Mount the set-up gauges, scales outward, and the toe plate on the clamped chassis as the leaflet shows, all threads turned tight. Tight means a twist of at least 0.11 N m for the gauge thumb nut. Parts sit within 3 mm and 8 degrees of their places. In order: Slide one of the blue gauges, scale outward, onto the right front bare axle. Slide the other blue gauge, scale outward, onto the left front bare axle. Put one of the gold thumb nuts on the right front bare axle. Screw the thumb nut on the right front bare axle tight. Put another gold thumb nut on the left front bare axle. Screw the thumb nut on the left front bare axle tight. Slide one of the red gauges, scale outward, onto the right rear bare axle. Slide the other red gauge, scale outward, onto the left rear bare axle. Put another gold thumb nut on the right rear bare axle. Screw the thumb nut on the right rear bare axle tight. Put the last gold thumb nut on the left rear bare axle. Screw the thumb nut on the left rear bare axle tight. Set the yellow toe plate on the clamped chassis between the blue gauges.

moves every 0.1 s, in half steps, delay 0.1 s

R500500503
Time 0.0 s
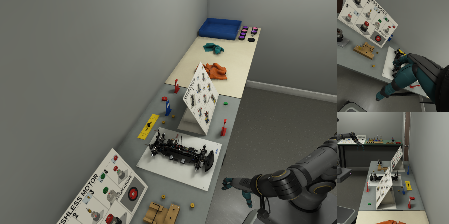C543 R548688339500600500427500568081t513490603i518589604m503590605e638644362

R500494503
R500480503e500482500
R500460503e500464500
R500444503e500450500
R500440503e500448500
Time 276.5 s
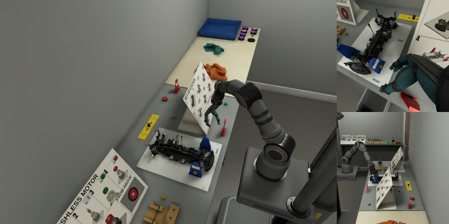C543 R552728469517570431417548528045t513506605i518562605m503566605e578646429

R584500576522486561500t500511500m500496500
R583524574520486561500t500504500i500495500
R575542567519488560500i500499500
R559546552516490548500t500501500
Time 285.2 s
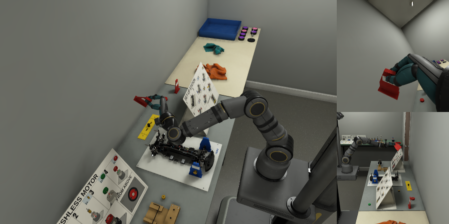C543 R467658435416511552545461581000t512531604i517542605m503543604e567643406

R480630496461510474500
R481636493463508473500
R482638491463506473500t502519492m501497499
R482640486463504473500
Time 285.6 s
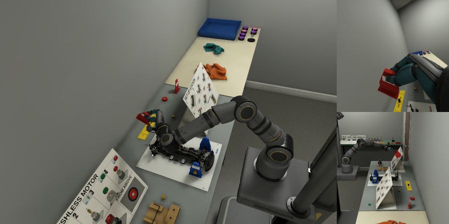C543 R463682434423538552544474586000t512531604i517542605m503543605e559651408

R483638483463502473500
R484638481463500473500
R487638477462498471500
R488638475462496471500
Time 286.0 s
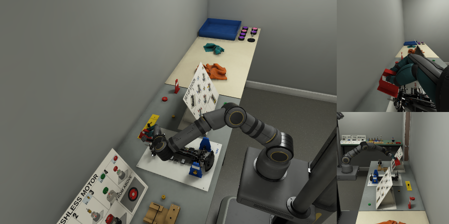C543 R461705431431558543543485589000t512531604i517542605m504543605e554658409

R490632478463496473500
R492624482468498478500
R498602496477498484500
R503578507487498491500
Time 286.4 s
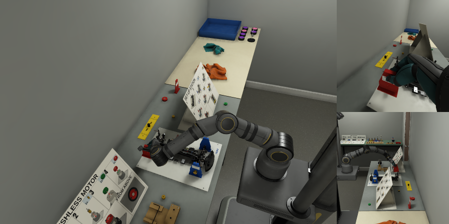C543 R459730426441576527540498592000t512531604i517542605m504544605e548669410

R508550516
R508530516496500497500
R505514511t504518493i499489495m500495498
hold
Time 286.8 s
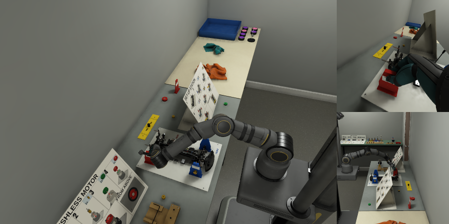C543 R459742427445580522539502592000t512531604i517542605m504544605e546674412

R501500502
Ri502486494m500496498
hold
hold
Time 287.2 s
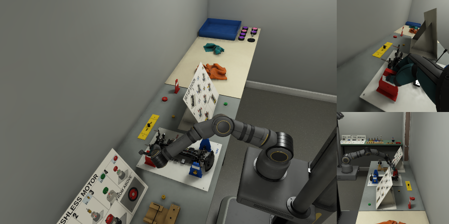C543 R460743428445581522539502592000t513531604i517543605m504543605e546675412

Ri499489495m500496498
Ri498491496
R502496504
hold
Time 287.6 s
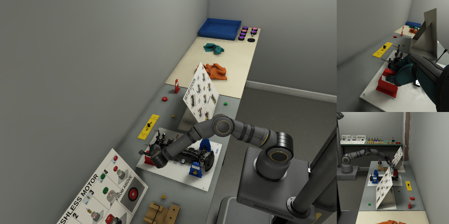C543 R460743428445581522539502592000t513532604i517543606m503544605e546675412

Rt502517493i499488495
hold
Ri501486494
Ri502485494
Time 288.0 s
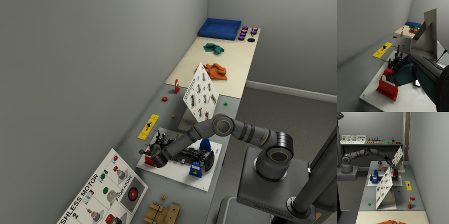C543 R460742428445581522539502592000t512532604i514543605m503543605e546674412

R503500501503498501500
R503500501506498499500
R501500502508496498500i498491497
R500500500510496498500i498494498
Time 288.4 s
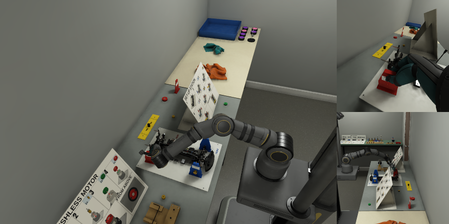C543 R460742428445580523538500592000t513531604i520541605m503544606e546674412

R501500502508496498500e498506501
Ri498492497
R501498502502498499500
hold
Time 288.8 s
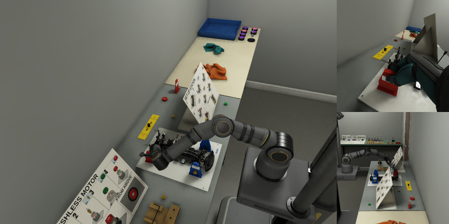C543 R460743428445580525536496593000t513531604i518542606m503544606e546675412

Ri499489496
hold
hold
R501498502496502502500
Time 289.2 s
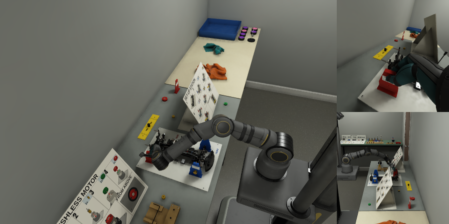C543 R460743428446580525536495593000t512531604i516542605m503544606e546675412

R502498504493504503500
R502498504486506504500
R502498504486506504500
R502498504486506504500
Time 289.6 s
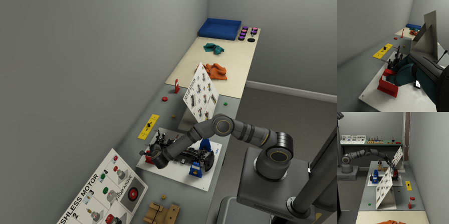C543 R460743429445580522538501592000t512531604i516542605m503544606e546675413

hold
hold
hold
R500502500
R499506503500502500500
